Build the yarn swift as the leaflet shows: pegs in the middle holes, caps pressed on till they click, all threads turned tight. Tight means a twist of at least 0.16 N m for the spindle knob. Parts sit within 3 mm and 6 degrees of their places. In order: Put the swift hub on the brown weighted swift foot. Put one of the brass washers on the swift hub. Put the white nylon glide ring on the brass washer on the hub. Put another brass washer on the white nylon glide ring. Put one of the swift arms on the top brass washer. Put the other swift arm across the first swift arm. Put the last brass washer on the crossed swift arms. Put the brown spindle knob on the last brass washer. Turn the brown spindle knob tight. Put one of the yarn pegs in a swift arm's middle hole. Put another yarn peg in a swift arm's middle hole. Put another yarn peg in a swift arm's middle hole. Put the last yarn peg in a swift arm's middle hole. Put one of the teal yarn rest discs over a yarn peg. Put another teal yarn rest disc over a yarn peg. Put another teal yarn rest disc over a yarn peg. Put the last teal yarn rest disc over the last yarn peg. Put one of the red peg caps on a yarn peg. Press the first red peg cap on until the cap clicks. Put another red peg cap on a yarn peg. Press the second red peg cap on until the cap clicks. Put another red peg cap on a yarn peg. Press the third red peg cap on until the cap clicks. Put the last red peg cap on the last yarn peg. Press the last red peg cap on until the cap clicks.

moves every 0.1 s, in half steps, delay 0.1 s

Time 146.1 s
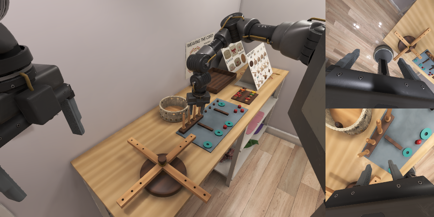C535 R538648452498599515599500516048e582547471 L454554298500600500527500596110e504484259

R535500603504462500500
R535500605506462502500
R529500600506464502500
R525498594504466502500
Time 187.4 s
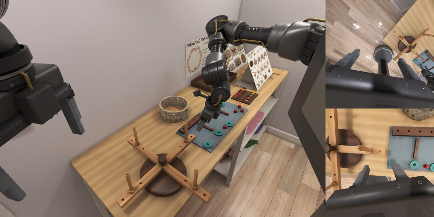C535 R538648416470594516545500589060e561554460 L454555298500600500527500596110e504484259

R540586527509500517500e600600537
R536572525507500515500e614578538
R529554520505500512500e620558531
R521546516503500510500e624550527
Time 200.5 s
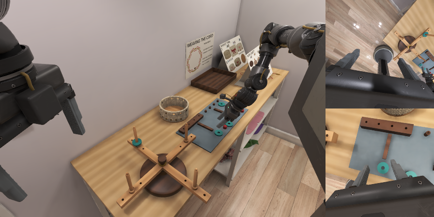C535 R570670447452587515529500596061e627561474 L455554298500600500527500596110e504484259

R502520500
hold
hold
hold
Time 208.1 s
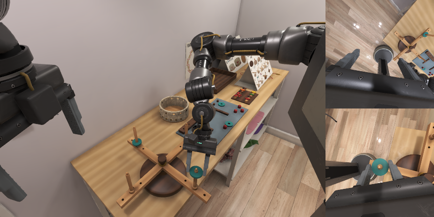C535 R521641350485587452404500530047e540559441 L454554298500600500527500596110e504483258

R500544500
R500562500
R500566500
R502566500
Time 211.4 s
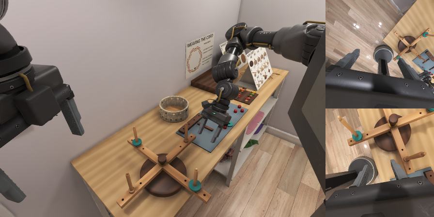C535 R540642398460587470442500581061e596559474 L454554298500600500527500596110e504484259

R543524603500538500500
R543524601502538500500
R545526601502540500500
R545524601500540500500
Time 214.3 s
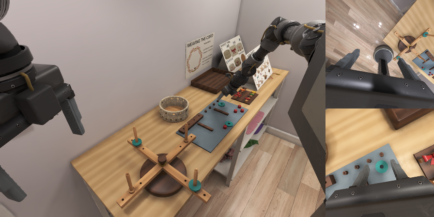C535 R594672521473587542584500554061e633554474 L454554298500600500527500596110e504484259

hold
R500510500500494500500
R500524500500488500500
R500536500500484500500
R498542498500482500500
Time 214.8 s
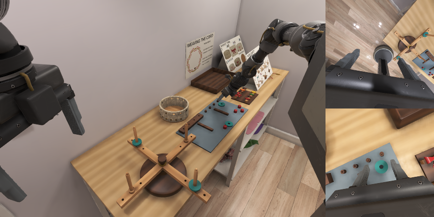C535 R594676521470587540580500560061e630558474 L454554298500600500527500596110e504484259

R500544500
R500540500
R500532498
R500520498
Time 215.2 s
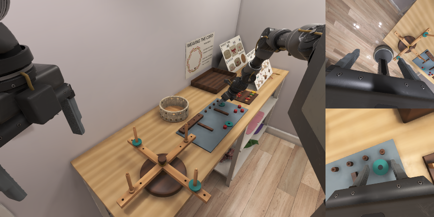C535 R594685521468587538577500564061e626565473 L454554298500600500527500596110e504484259

R500510500
hold
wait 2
R500498500500498500460
R500498500500498500460
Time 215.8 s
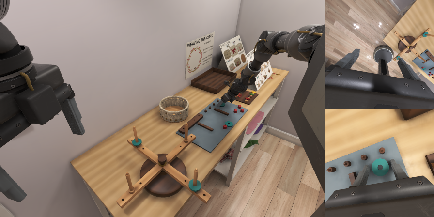C535 R594686521468587538577500564061e625567473 L454554298500600500527500596110e504484259

R502498500500500500460
R500500500500500500460
R500500500500500500490
R500500498500500500490
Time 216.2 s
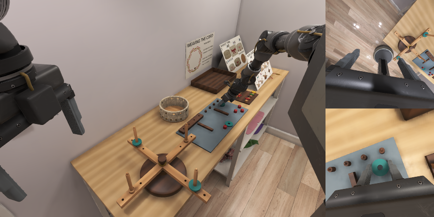C535 R594686521468587538577500564045e625567473 L454554298500600500527500596110e504484259

R500500500502500500490
R500500500
R500500500500500500500
hold
hold
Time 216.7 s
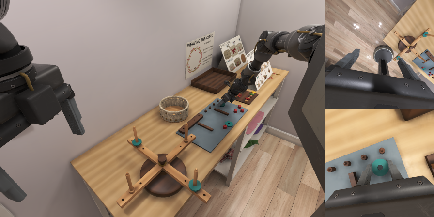C535 R594686521468587538577500564045e625567473 L454554298500600500527500596110e504484259

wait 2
R498478498
R494452496
R481428485500498500500
R462418467500494500500
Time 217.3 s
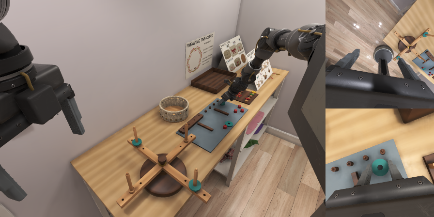C535 R593680521468587539577500564045e630559474 L454554298500600500527500596110e504484259

R439426450500490500500
R422442438498488500500
R411462431498486500500
R407474427500486500500
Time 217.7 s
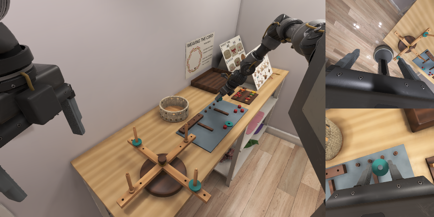C535 R581666510465587536572500569045e635551474 L455554298500600500527500596110e504484259

R407480423500486500500
R411478423500486500500
R413476422500484500500
R414478418500484500500
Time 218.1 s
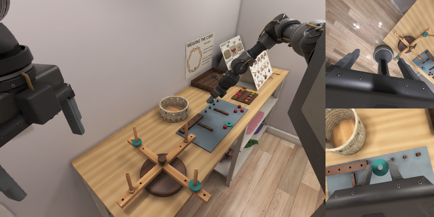C535 R562661495462586533565499576045e630553475 L454554298500600500527500596110e504484259

R414478418498486500500
R416478416498486500500e445514506
R420478416500486500500
R418478412500484500500
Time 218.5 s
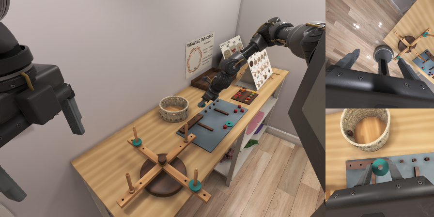C535 R545656477459587528556500583045e619556476 L454554298500600500527500596110e504483259

R422480410500484500500
R422478410500486500500
R424478408500486500500e410514494
R427478406500486500500
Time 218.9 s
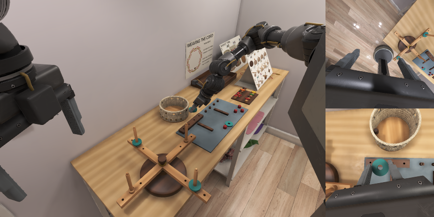C535 R529652459456587524547500588045e603560475 L454554298500600500527500596110e504484259

R429476407500486500500
R431476407500486500500
R433478405500486500500
R433478401500484500500
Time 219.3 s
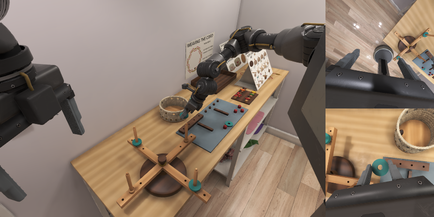C535 R515647440453586519538500593045e583563470 L454554298500600500527500596110e504484259

R435478401500484498500e391496456
R435476401500486498500e389492448
R437476399500486500500e398492444
R441478399500486500500e406496439
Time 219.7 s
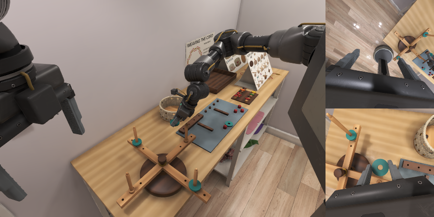C535 R501643420452587514528500596045e562562460 L454554298500600500527500596110e504484259

R443478398500484500500e411492433
R445478396500486500500e413490428
R445476396500486500500e419488424
R445478396500486500500e427492425
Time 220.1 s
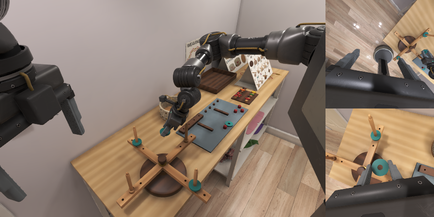C535 R490638398451587509518500598045e544560445 L454554298500600500527500596110e504483259

R448478394500484500500e434490421
R449476394500486500500e438488417
R451476394500486500500e444488416
R453476394500486502500e452490418
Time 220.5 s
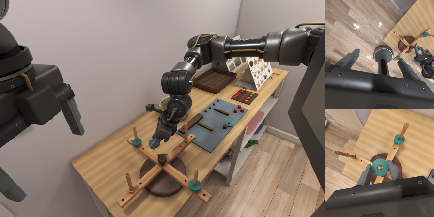C535 R479634377451587504507500600045e531558428 L454554298500600500527500596110e504484259

R455476395500486502500e456486415
R461480403500486500500
R470484422500488500500
R478488444
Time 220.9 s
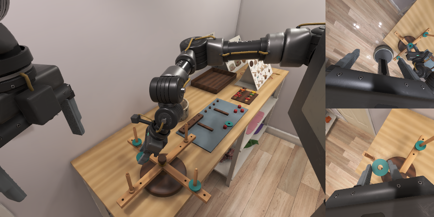C535 R470630356450587499497499600045e523555411 L454554298500600500527500596110e504484259

R488492473498496502500
R497496492
hold
R502500500500500500500
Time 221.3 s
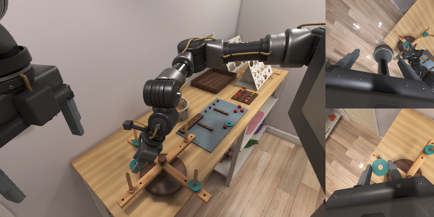C535 R468628351450586497495500600045e522555409 L454554298500600500527500596110e504484259

hold
hold
R500500500
R492504499
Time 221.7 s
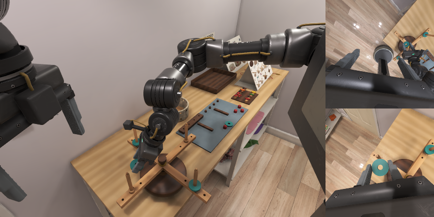C535 R468628350450587497495500600045e522555409 L454554298500600500527500596110e504484259

R476510498
R462518493
R455522491
R463524491
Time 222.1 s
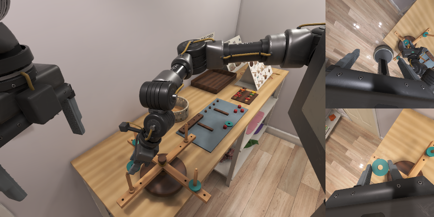C535 R463631350450587497495500600045e522557405 L454554298500600500527500596110e504484259

R478526494
R492524497
R498520500
R500518500
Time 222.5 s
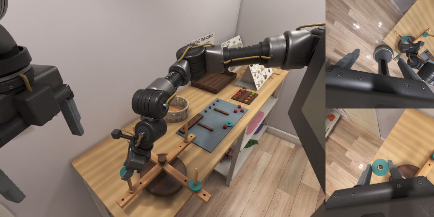C535 R458636348450587497495500600045e521560403 L454554298500600500527500596110e504484259

R502518500
R500516500
R500516500
R500514500
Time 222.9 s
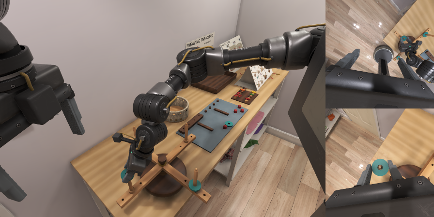C535 R458640349450587497495500600045e522562402 L454554298500600500527500596110e504484259

hold
hold
hold
hold
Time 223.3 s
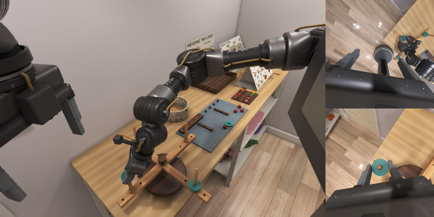C535 R458641349450586497495500600045e522563402 L454554298500600500527500596110e504484259

R500522500
R500544500
R502562500
R500564502500500500500
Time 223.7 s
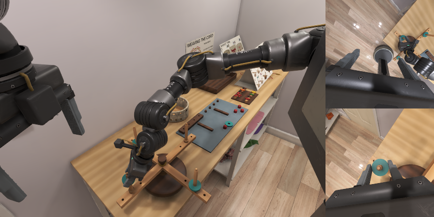C535 R458648348450587497495500600045e523568401 L454554298500600500527500596110e504484259

R502566500
R502558500
R502542500
R500526500
